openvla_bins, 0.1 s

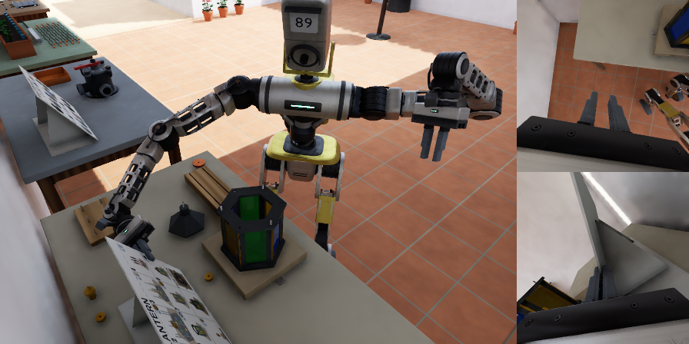R -293 231 904, 64 51 -57, -68 73 -10, 3. L 422 -42 829, -7 96 27, -54 -27 80, 20. Base. Camera 873, -1 -79 -62

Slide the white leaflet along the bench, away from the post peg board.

134 133 121 128 128 128 1 128 128 128 128 128 128 47 128 128 128
